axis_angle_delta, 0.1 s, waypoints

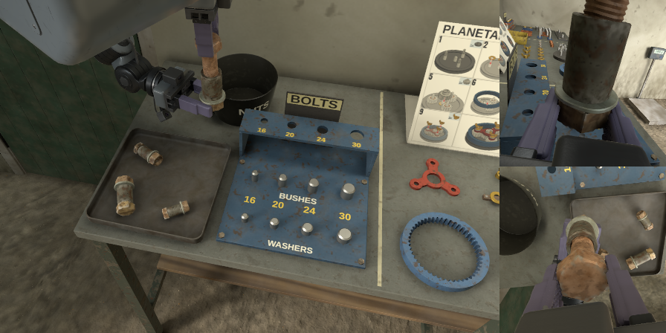R 256 94 343, 0 0 -100, -82 -58 0, 45. L 256 96 188, 26 -96 0, -96 -26 0, 44. Base. Camera -185 -409 804, 46 42 -78, 67 -74 1

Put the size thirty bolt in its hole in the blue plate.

right position: 0.5 -0.4 3.5; gripper: 3.3
left position: 0.0 0.0 0.1; rotation: 0.20 -0.97 -0.12 0.5; gripper: 3.5
base: 0.0 0.0 0.0
